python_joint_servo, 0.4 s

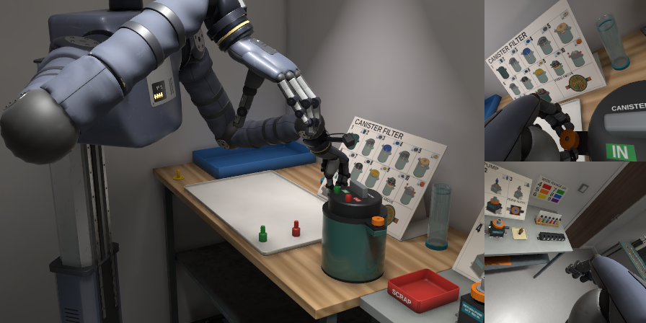R joints 75 68 -43 129 -105 99 -128, 448 -278 1361, 0 0 -100, 100 0 0, 96, tips 15 -12 123, 21 106 124, 4 106 125, -13 107 122, -28 104 102. L joints 11 32 -22 114 -3 -109 86, 457 334 1034, 0 0 -100, -41 -91 0, 20, tips 14 -29 124, 24 -65 125, 6 -64 125, -10 -40 63, -21 -39 58. Torso joints 923. Base. Camera 667 -1116 1578, -29 91 -31, 95 31 -1
right.servo_j([1.306, 1.181, -0.747, 2.253, -1.840, 1.724, -2.225])
right.gripper.move(0.096)
right.move_thumb(0.015, -0.012, 0.123)
right.move_index(0.021, 0.106, 0.124)
right.move_middle(0.004, 0.106, 0.125)
right.move_ring(-0.013, 0.107, 0.122)
right.move_little(-0.028, 0.104, 0.102)
left.servo_j([0.185, 0.566, -0.387, 1.986, -0.055, -1.904, 1.493])
left.gripper.move(0.020)
left.move_thumb(0.014, -0.029, 0.124)
left.move_index(0.024, -0.065, 0.125)
left.move_middle(0.006, -0.064, 0.125)
left.move_ring(-0.010, -0.040, 0.063)
left.move_little(-0.021, -0.039, 0.058)
torso.move(0.923)
base.move(0.000, 0.000, 0.000)

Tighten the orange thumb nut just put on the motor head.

right.servo_j([1.306, 1.180, -0.747, 2.252, -1.840, 1.724, -2.226])
left.servo_j([0.085, 0.763, -0.377, 2.078, 0.136, -1.573, 1.239])
left.gripper.move(0.006)
left.move_thumb(0.016, -0.040, 0.121)
left.move_index(0.023, -0.060, 0.124)
left.move_middle(0.006, -0.058, 0.123)
left.move_ring(-0.010, -0.040, 0.059)
left.move_little(-0.020, -0.040, 0.055)
